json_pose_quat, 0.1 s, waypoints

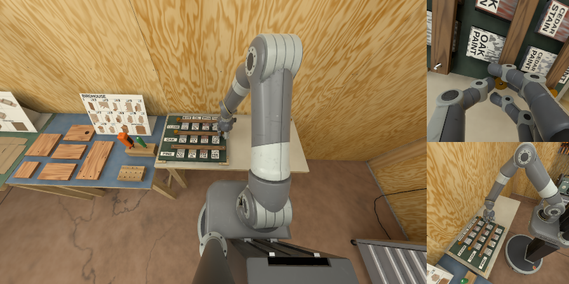R 547 92 69, 8 2 -100, 97 23 9, 20, tips 0 -17 174, 30 -8 172, 0 27 179, -30 -4 173. Base. Camera 6 157 878, 50 1 -87, 1 -100 0
{"arm": {"position": [0.547, 0.092, 0.069], "rotation": [0.028, 0.620, 0.783, 0.032], "gripper": 0.020, "thumb": [0.000, -0.017, 0.174], "index": [0.030, -0.008, 0.172], "middle": [0.000, 0.027, 0.179], "ring": [-0.030, -0.004, 0.173]}, "base": [0.000, 0.000, 0.000]}

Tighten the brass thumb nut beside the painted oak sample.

{"arm": {"position": [0.550, 0.094, 0.069], "rotation": [0.029, 0.621, 0.783, 0.034], "gripper": 0.005, "thumb": [0.000, 0.001, 0.165], "index": [0.030, -0.007, 0.172], "middle": [0.000, 0.005, 0.172]}}
